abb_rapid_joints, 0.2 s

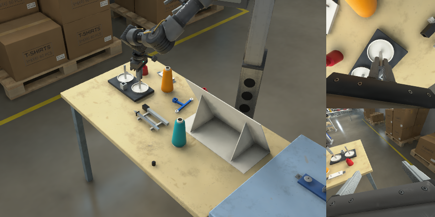R joints 6 61 -51 111 4 -5 -141, 461 -277 252, 69 58 -42, 67 -73 10, 110. L joints 38 35 -62 79 -72 -38 109, 451 299 96, 1 0 -100, 13 99 0, 11. Torso joints 940. Camera -158 1782 1211, 23 -73 -64, -95 -31 1
T_ROB_R: MoveAbsJ [5.7,61.1,-51.2,110.5,3.6,-4.7,-141.0], vmax, fine, tool0;
T_ROB_R: g_MoveTo 110.0;
T_ROB_L: MoveAbsJ [37.9,35.4,-61.7,78.8,-72.4,-37.7,109.0], vmax, fine, tool0;
T_ROB_L: g_MoveTo 10.7;
Set_torso [940.2];

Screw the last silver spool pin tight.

T_ROB_L: MoveAbsJ [40.9,36.4,-68.0,79.5,-69.8,-34.5,80.4], vmax, fine, tool0;
T_ROB_L: g_MoveTo 0.0;
